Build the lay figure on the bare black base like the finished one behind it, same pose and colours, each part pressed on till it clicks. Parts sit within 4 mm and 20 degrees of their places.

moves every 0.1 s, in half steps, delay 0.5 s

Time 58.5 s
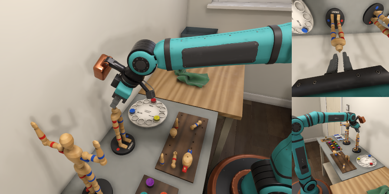C539 R464605371446583510481500402027

R610592445499484502500
R606598444499482502500
R600602444500482503500
R596606443500482503500
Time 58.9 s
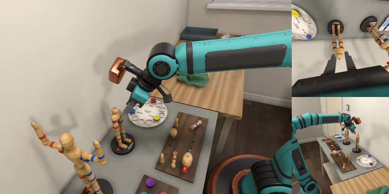C539 R479610364445583509485501401027

R584606444500482503500
R568604448499482502500
R544590459499484502500
R521572470500488500500
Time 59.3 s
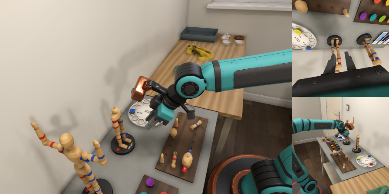C539 R496624356443582504493500400027

R507546483500492500500
R501526490
hold
hold
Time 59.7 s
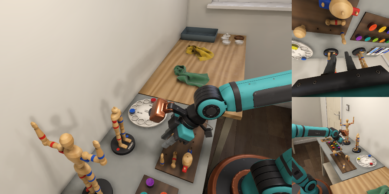C539 R508641348441581499502500400027

hold
hold
R493512499
R484524500
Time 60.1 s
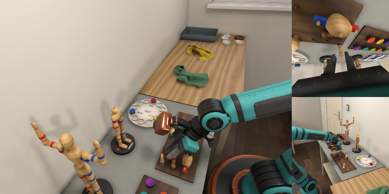C539 R510648345441581496507501400027

R472544499
R464552498
R466550496
R471540496
R483524498
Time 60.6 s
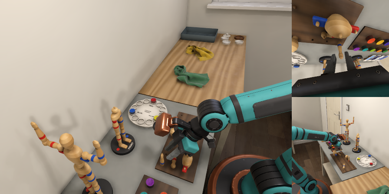C539 R510649344442581496507500400027

R493512499
R498504499
hold
hold
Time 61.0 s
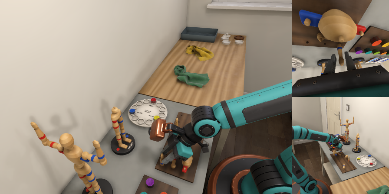C539 R505657344442581496507500400027

R501498498500500500472
hold
hold
hold
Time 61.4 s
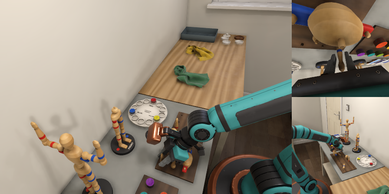C539 R503660344442581496507500400027

R502496501
R502482501
R505464504
R515448516500502500500
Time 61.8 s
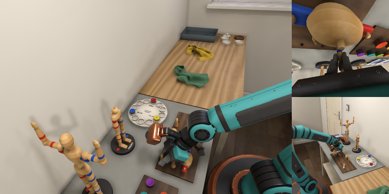C539 R502660344442581496507500400015

R532440533500508500500
R555442562500516500500
R575448585500524500500
R588456599500530500500
R596466609502536501500
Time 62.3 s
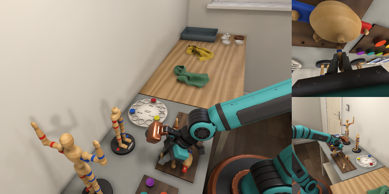C539 R503658344442581496507500400015

R598476613502538501500
R601484615503540500500
R601494615501540498500
R601504613501540498500
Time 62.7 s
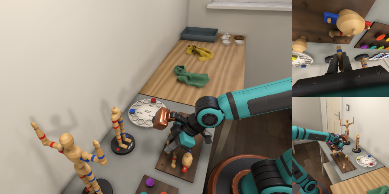C539 R512648356441581501497499400015

R591518602501538498500
R578528587501536498500
R555536565501528498500
R535538542501520498500
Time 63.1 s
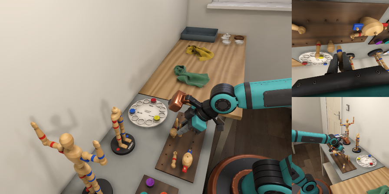C539 R527645373442581513477499403015

R518528522
R508518509
hold
hold
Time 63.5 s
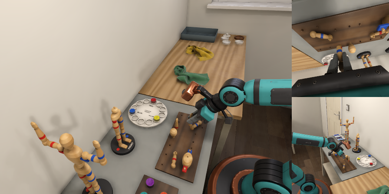C539 R539648386445581522461499408015

hold
hold
hold
hold
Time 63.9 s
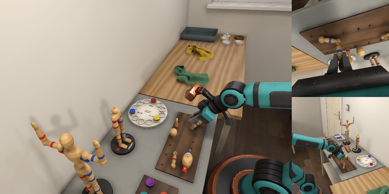C539 R542652390447581526455500411015

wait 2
R498502499
R498504499
R498508499
R498510499
R498512499
R500512500
R501512498
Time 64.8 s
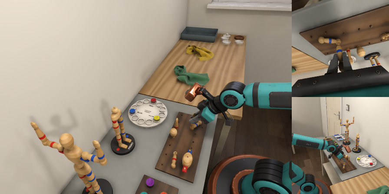C539 R542653390448581526455500411015

R501512498
R500512500
R500512500
R500514500
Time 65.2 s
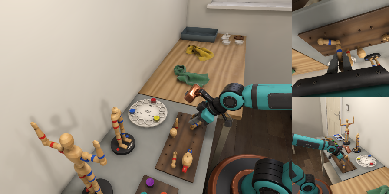C539 R541654390448581526455500411015

R500518500
R500518500
R500498500500500500500
hold
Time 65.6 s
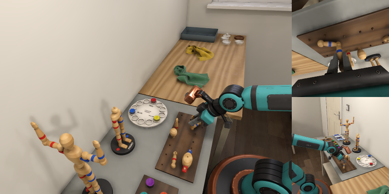C539 R541656390447581526455500411015

hold
hold
hold
hold
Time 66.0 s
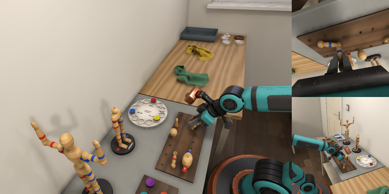C539 R542656390447580527455500411015

R500500500500500500511
R501498498
R510484495
R519468490
R530448484
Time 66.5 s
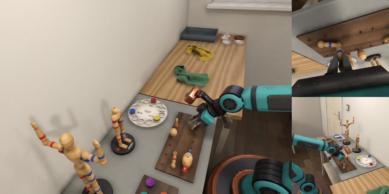C539 R541656390447580527455500411015

R535438478
R528438468500496497500
R513446455497494495500
R494456431495488490500
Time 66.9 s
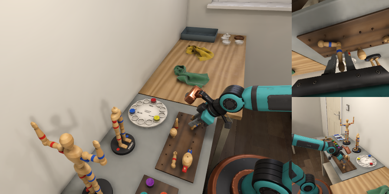C539 R542655390447581527455500411026

R479462409495484488490
R469470393496480489500
R466478385497478492500
R461490378497476497500
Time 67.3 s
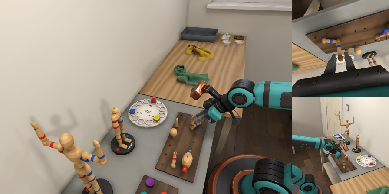C539 R547646386447581526456500410026

R455500375499474504500
R451508374499472510500
R446516383501472514500
R445522399501472517500
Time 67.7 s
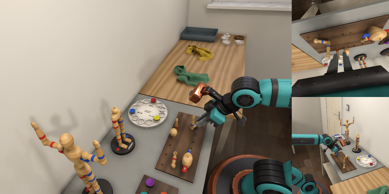C539 R543640370450584520464501407016

R451526425501478514500
R462526453501484511500
R476520476
hold
